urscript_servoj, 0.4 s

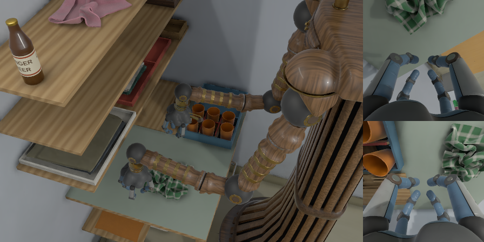R joints -12 3 -2 100 -3 -94 -26, 595 -129 159, 16 -2 -99, 76 64 11, 33, tips 0 -27 176, 26 0 176, 0 25 176, -25 0 176. L joints 29 15 -34 88 9 -92 11, 672 244 151, 13 -3 -99, -99 -8 -13, 41, tips 0 30 179, 30 0 179, 0 -30 179, -30 0 179. Torso joints 629. Base. Camera 206 1070 1594, 19 -65 -74, -96 -27 -2
servoj([-0.2100, 0.0602, -0.0368, 1.7483, -0.0547, -1.6492, -0.4612]) # right
rq_move(212) # right
set_thumb([0.000, -0.027, 0.176]) # right
set_index([0.026, 0.000, 0.176]) # right
set_middle([0.000, 0.025, 0.176]) # right
set_ring([-0.025, 0.000, 0.176]) # right
servoj([0.4983, 0.2531, -0.5964, 1.5358, 0.1545, -1.6078, 0.1894]) # left
rq_move(201) # left
set_thumb([0.000, 0.030, 0.179]) # left
set_index([0.030, 0.000, 0.179]) # left
set_middle([0.000, -0.030, 0.179]) # left
set_ring([-0.030, 0.000, 0.179]) # left
set_torso([0.629])
set_base([0.000, 0.000, 0.0000])

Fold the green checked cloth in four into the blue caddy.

servoj([-0.2504, 0.1767, -0.0627, 1.5895, -0.0245, -1.6791, -0.3810]) # right
rq_move(200) # right
set_thumb([0.000, -0.031, 0.179]) # right
set_index([0.031, 0.000, 0.179]) # right
set_middle([0.000, 0.031, 0.179]) # right
set_ring([-0.031, 0.000, 0.179]) # right
servoj([0.4913, 0.2664, -0.6460, 1.5270, 0.1689, -1.6157, -0.0483]) # left
rq_move(202) # left
set_middle([0.000, -0.031, 0.179]) # left
set_ring([-0.031, 0.000, 0.179]) # left
set_base([0.000, 0.000, 0.0001])
